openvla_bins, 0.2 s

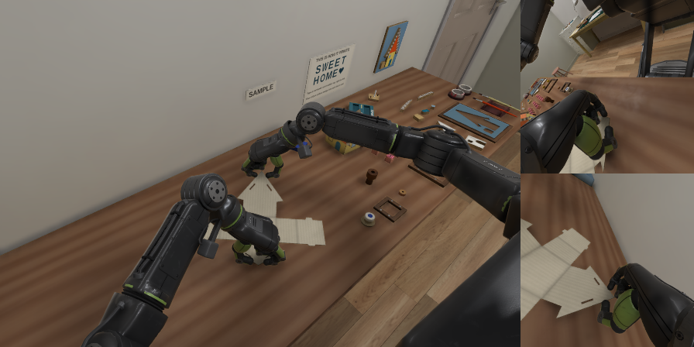R 3 11 906, -8 73 68, -100 -7 -4, 10, tips 17 29 107, 18 65 107, 6 44 69, -10 41 62, -21 39 56. L -5 194 706, -5 74 67, -100 -5 -1, 10, tips 18 -29 106, 18 -65 108, 6 -44 70, -9 -40 62, -21 -39 56. Base. Camera 670, 6 -74 -67

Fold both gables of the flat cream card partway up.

122 128 105 129 117 118 18 128 128 128 128 128 128 128 128 128 128 128 128 128 128 128 136 111 125 129 118 118 18 128 128 128 128 128 128 128 128 128 127 127 127 128 127 127 128 128 128
